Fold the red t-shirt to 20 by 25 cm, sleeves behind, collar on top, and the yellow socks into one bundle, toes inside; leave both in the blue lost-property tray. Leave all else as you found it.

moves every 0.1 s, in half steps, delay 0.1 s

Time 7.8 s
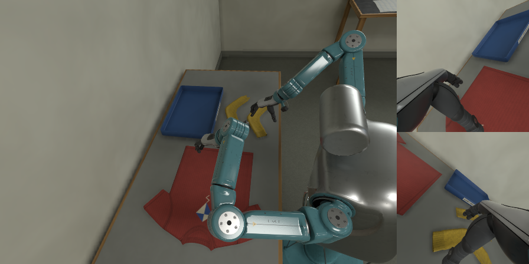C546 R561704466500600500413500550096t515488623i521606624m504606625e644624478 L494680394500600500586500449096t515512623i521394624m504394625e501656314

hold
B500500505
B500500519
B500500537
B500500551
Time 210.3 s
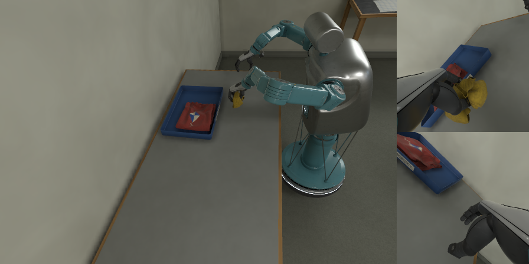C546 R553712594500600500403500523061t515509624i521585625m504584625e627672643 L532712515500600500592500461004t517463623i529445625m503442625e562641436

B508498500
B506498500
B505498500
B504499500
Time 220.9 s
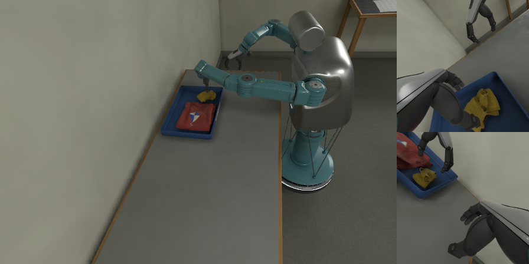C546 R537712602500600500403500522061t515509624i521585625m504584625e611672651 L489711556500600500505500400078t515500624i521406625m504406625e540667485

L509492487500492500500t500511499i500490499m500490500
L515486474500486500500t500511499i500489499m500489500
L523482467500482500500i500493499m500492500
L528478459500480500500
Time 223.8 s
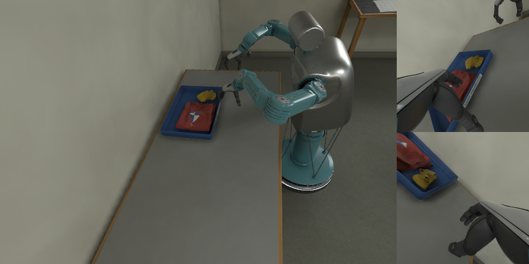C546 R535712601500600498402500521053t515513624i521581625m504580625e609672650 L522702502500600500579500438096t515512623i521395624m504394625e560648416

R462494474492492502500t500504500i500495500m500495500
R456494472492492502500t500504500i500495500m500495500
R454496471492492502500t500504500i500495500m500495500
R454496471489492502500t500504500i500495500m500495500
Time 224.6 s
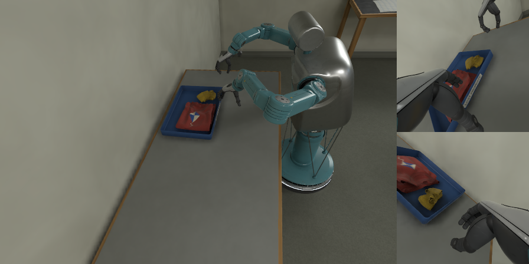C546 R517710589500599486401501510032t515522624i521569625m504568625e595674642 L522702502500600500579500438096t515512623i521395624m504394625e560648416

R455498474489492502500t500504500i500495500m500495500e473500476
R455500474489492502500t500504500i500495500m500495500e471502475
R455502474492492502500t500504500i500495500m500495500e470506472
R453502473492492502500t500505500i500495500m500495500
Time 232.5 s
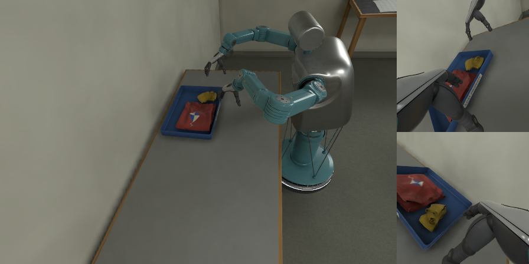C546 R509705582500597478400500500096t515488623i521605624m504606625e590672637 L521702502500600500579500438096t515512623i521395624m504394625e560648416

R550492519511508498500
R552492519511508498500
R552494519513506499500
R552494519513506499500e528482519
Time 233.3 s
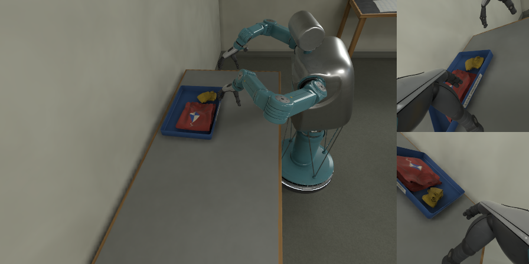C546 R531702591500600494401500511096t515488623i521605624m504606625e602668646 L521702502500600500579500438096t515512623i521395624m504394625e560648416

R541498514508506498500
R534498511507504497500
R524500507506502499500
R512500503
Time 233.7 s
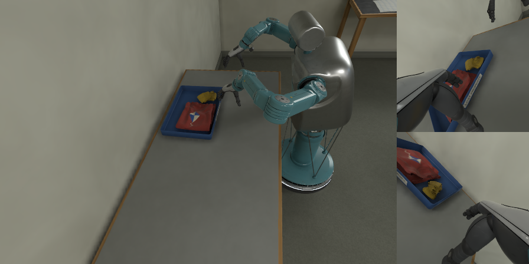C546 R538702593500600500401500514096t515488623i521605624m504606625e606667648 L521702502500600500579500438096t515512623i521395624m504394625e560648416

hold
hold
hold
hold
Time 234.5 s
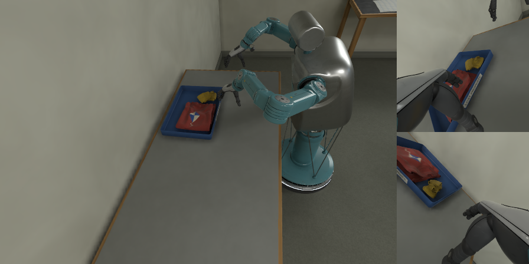C546 R539702593500600500401500514096t515488623i521605624m504606625e606667648 L521702502500600500579500438096t515512623i521395624m504394625e560648416

hold
hold
hold
hold
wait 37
done
